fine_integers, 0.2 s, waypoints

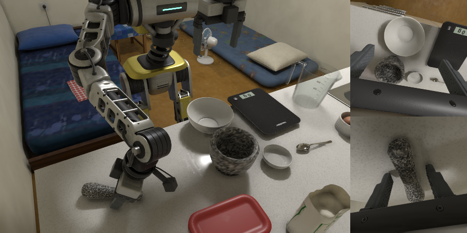R 557 -363 19, -22 -36 -91, 85 -52 1, 57. L 403 -12 275, 0 0 -100, 0 100 0, 110. Camera 897 -400 566, -65 36 -67, 45 89 3
55699,-36344,1930,25078,13991,-5535,5690,40340,-1212,27466,-9,31415,-4,11000

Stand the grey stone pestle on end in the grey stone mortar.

55705,-36344,1926,25079,13993,-5531,1690,40341,-1208,27464,-9,31416,-3,11000
